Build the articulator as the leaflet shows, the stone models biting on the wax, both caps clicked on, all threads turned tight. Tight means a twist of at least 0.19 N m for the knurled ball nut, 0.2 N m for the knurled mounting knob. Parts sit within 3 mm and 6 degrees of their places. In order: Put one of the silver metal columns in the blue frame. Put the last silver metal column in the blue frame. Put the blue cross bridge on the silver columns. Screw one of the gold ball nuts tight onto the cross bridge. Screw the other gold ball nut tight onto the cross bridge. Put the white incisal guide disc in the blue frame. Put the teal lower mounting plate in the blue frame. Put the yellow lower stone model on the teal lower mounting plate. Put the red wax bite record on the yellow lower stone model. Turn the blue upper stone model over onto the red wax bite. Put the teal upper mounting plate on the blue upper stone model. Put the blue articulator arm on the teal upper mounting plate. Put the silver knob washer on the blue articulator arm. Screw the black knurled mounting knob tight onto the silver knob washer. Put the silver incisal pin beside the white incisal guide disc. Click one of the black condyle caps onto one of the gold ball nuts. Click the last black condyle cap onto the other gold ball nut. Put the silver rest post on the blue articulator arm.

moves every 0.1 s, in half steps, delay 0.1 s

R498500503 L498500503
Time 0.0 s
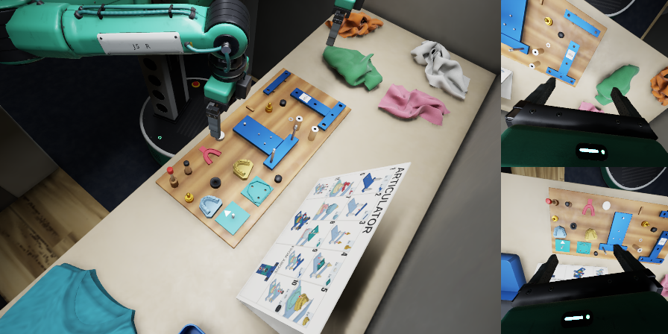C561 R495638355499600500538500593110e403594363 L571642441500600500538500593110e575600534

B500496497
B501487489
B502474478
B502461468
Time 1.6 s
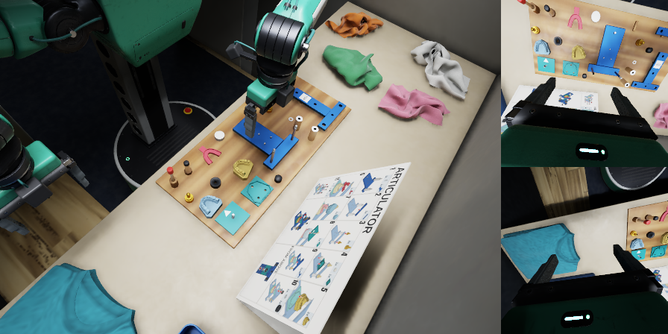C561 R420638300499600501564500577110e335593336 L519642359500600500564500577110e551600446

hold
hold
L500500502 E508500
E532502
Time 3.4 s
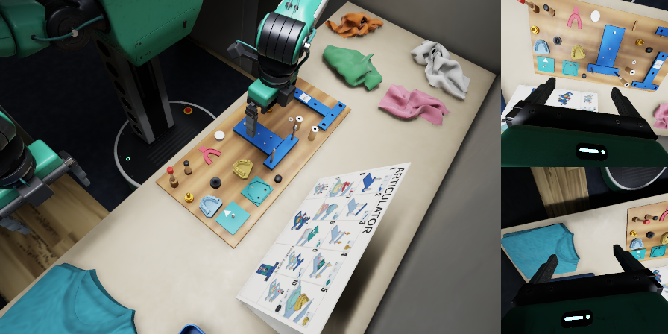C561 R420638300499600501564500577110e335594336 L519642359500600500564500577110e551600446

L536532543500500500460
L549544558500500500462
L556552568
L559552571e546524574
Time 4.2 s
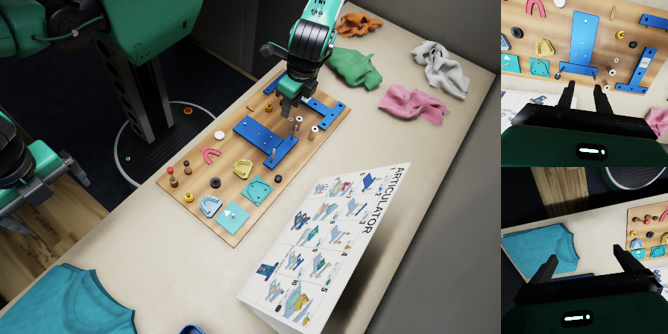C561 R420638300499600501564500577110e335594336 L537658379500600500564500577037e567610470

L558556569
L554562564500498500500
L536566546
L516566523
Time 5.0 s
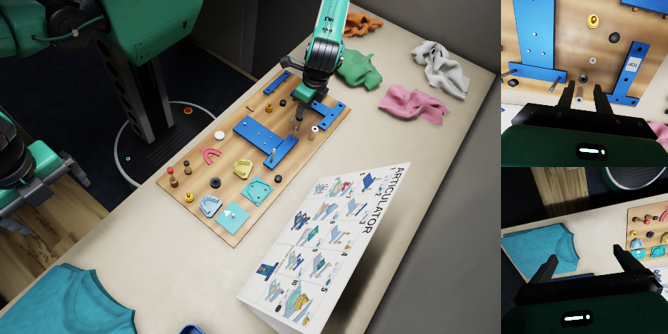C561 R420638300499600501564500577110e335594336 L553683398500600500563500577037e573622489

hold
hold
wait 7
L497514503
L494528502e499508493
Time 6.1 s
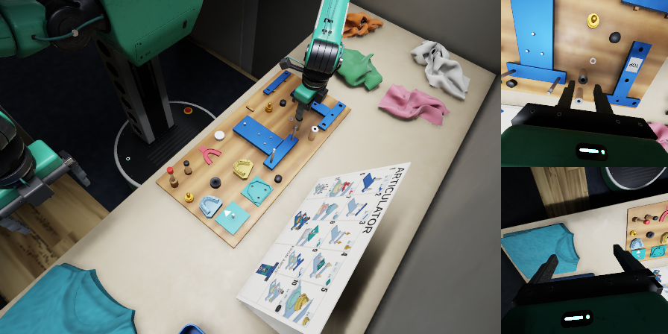C561 R420638300499600501564500577110e335594336 L553683398500600500563500577037e573623489

L494540502e499510493
L494542502
L497536503
L498524501
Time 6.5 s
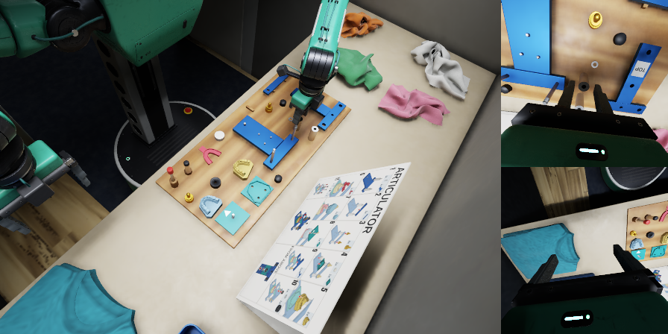C561 R420638300499600501564500577110e335594336 L552689398500600500563500577037e573625488

L500514503
hold
L500502503
L500500503500500500462
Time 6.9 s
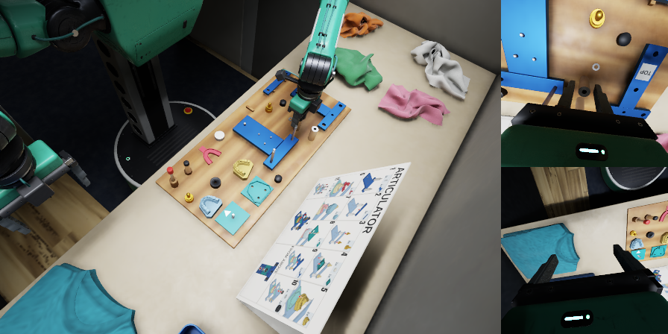C561 R420638300499600501564500577110e335594336 L552694398500600500563500577037e573627488

hold
hold
hold
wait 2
L498486501
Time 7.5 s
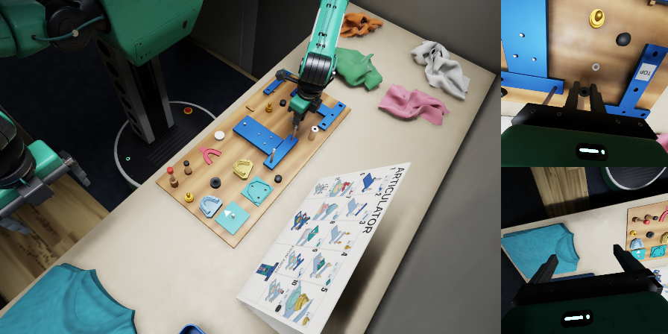C561 R420638300499600501564500577110e335594336 L552694398500600500563500577021e573627488

L497466500
L492438491
L484416477
L471408459e488450455
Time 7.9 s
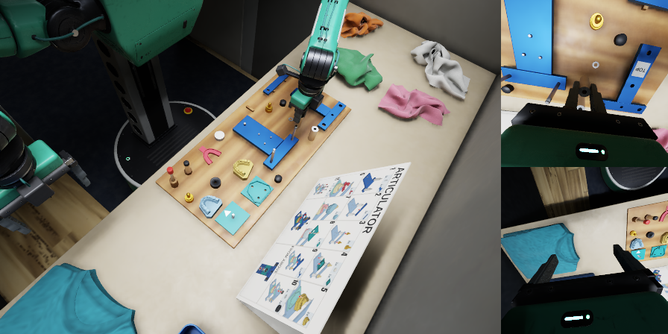C561 R420637300499600500564500577110e335594336 L551687397500600500563500577021e573624488

L461418444
L451440432
L443464420
L441484414e460486406
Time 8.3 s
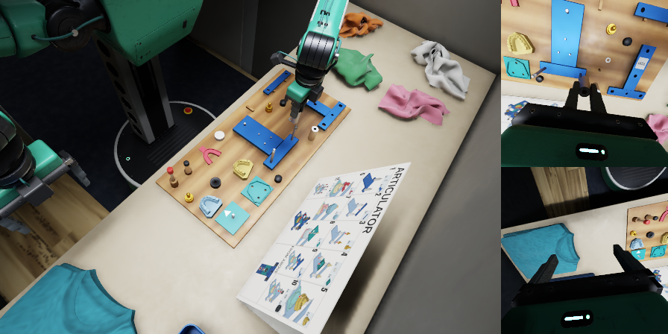C561 R420637300499600500564500577110e335594336 L545670387500600500563500577021e569615475

L442496418
L451502432
L465506449
L479512468
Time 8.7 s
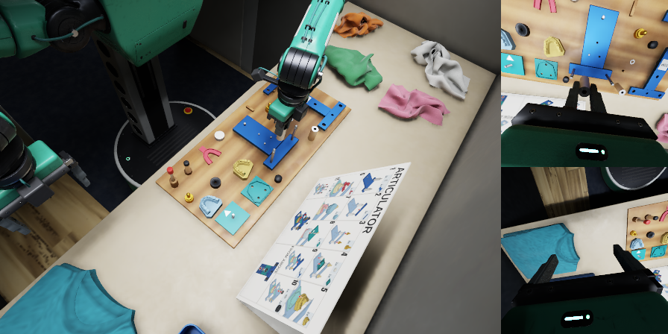C561 R420638300499600501564500577110e335594336 L531667368500600501563499577021e561614456

L491514486
L497510497
hold
L500502503
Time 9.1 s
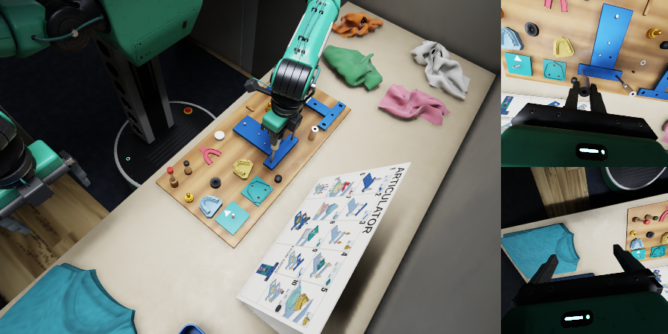C561 R420638300499600500564500577110e335594336 L529669363500600500563500577021e558615452

hold
hold
L500500503
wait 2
L500504500
L500508497500500497500
L499512498
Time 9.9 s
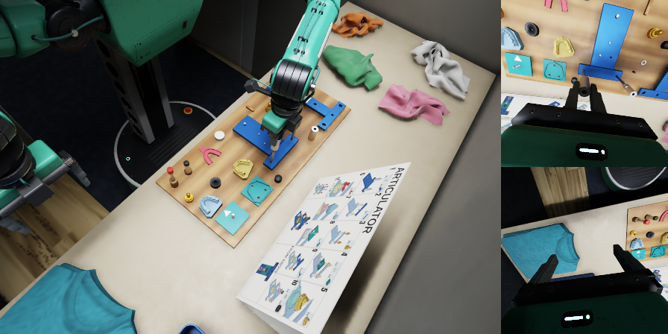C561 R420638300499600501564500577110e335594336 L529669363500600500563500577021e558616451

L498510501
L500506503
hold
hold
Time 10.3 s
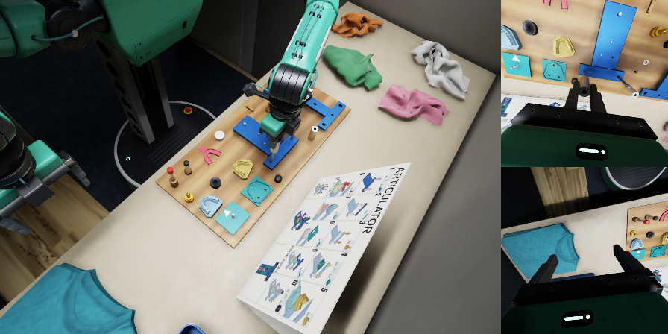C561 R420638300499600501564500577110e335594336 L528672362501600500563499577021e557616451

L500516503
L500534503
L500552503e499524496
L500560503e499528496
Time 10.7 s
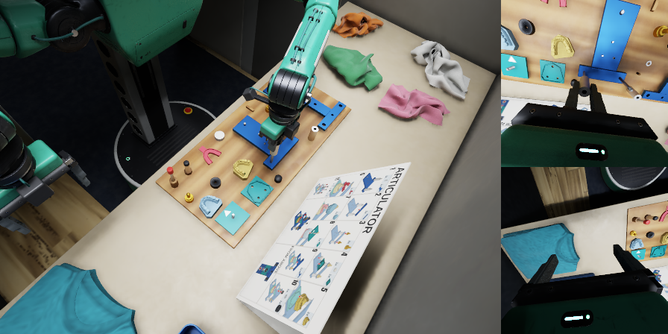C561 R420638300499600501564500577110e335594336 L529676362501600500563499577021e558618450

L500558503e500526500
L500546503e499522498
L500530503e499514498
L500520503
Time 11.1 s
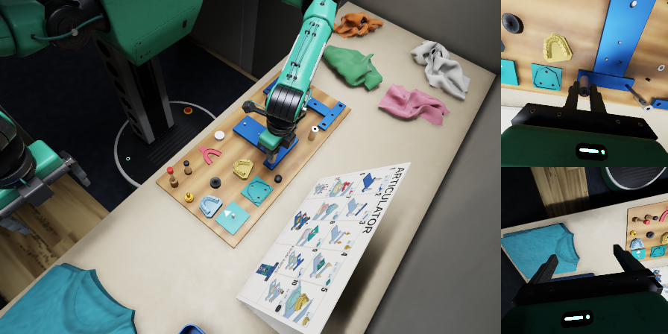C561 R420638300499600500564500577110e335594336 L529686362501600500563499577021e558624450

hold
hold
hold
L500504503500500500510
hold
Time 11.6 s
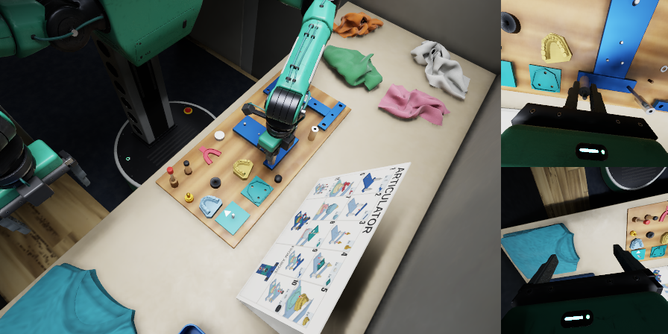C561 R420638300499600501564500577110e335594336 L529689362501600500563499577021e557625450

hold
hold
hold
hold
L500486503
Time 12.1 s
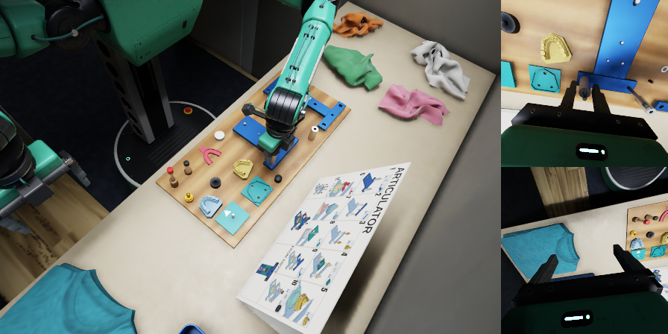C561 R420637300499600500564500577110e335594336 L529689362501600500563499577031e557625450

L500470503
L503448503498502501500
L508434509500506500500
L524446522500516500500
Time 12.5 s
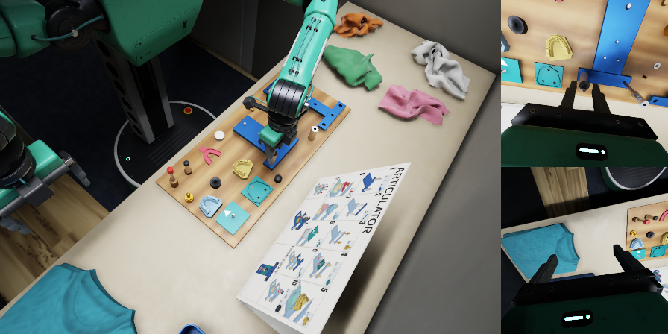C561 R420638300499600501564500577110e335594336 L529681362501600500564499577031e558622451

L539470535501526502500e520482533
L552490540501532502500e523490540
L556498542500536500507e524496545
L553504545500536500500e524500548
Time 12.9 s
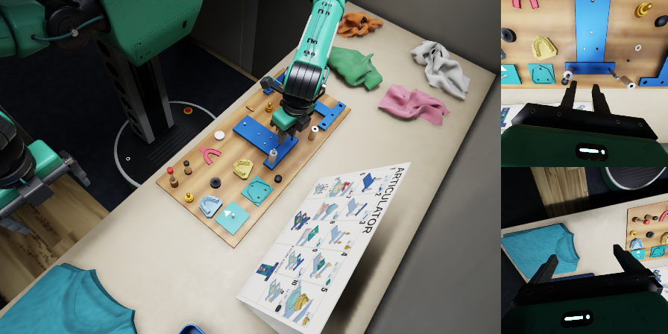C561 R420637300499600501564500577110e335594336 L538675369501600500578499562031e562618458

L553504545500536500500
L554508543500534500500
L554512543500534500500
L554520543500534500500
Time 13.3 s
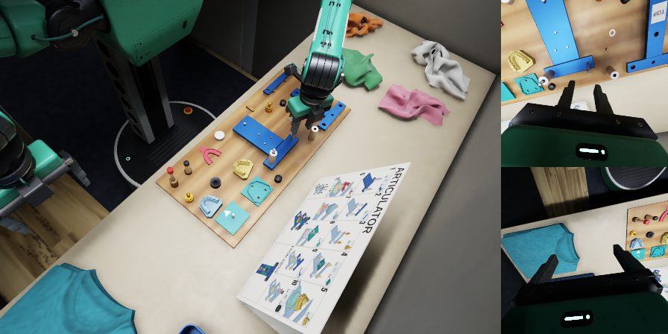C561 R420637300499600501564500577110e335594336 L550676378501600500592499540038e567619468

L550526541500534500500
L546536540502530499500
L541540534502526499500e509512529
L528532524500518500500
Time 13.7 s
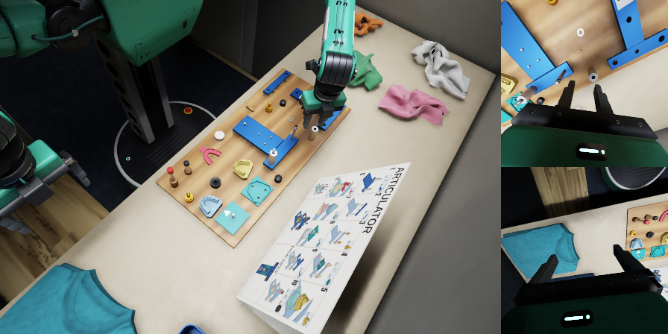C561 R420637300499600501564500577110e335594336 L560682386501600500599499517038e571622478

L517520514500510500500
hold
L501504504500502500500
hold
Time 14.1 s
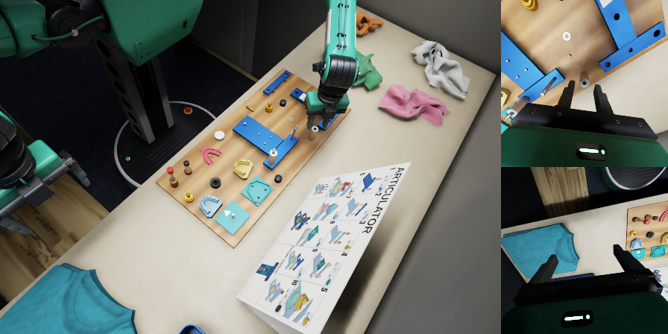C561 R420638300499600501564500577110e335594336 L564686388501600500600499510038e571624481

hold
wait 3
L500510503
L500522503
L500530503497498500500
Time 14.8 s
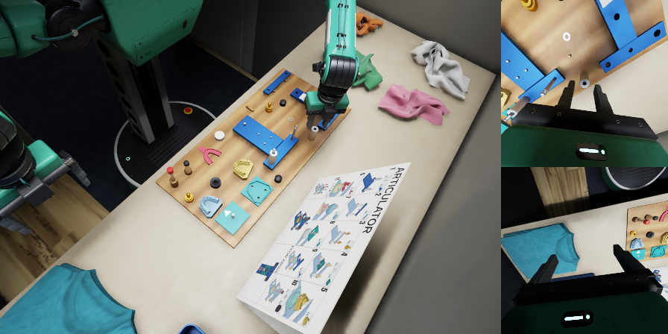C561 R420638300499600501564500577110e335594336 L564686388501600500600499509038e571624481

L501532502
L501526502
L500520503
L500510503500500500500
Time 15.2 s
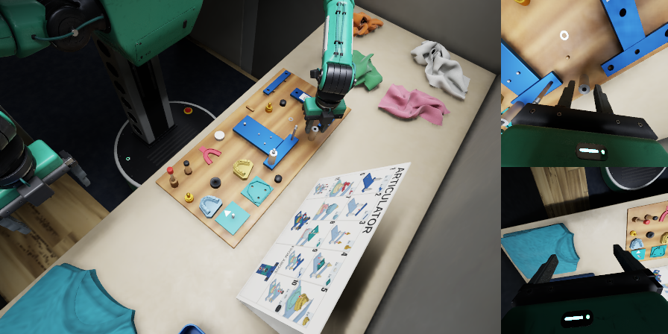C561 R420637300499600500564500577110e335594336 L564692388501600499599499510038e571628481

L500504503
hold
L500500503500500500462
hold
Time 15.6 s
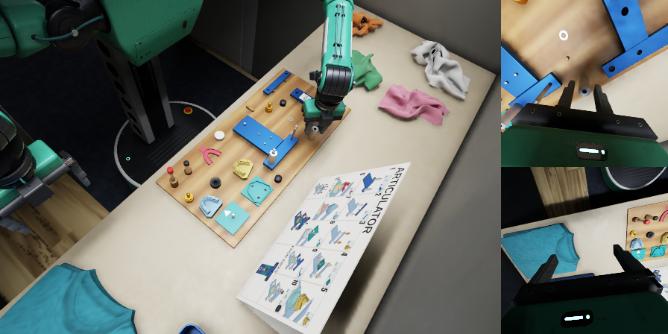C561 R420638300499600501564500577110e335594336 L564694388501600499599499510038e571628481

hold
hold
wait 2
L498486501
L496466501
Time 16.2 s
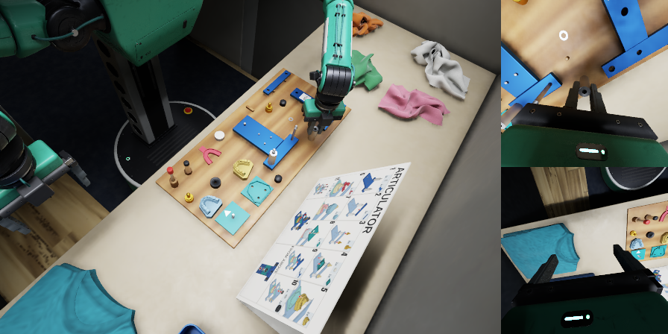C561 R420638300499600501564500577110e335594336 L564694388501600499599499510021e571628481

Re504494499 L484436500e499464496
L469418497e498454494
L454408492e494452484
L441416489e491456476
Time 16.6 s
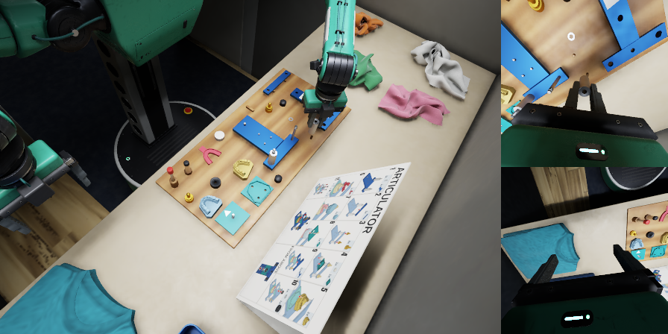C561 R420638300499600500564500577110e335594336 L560681388501600499599499510021e571622481

L441440489
L448472491
L467496491
L484510493
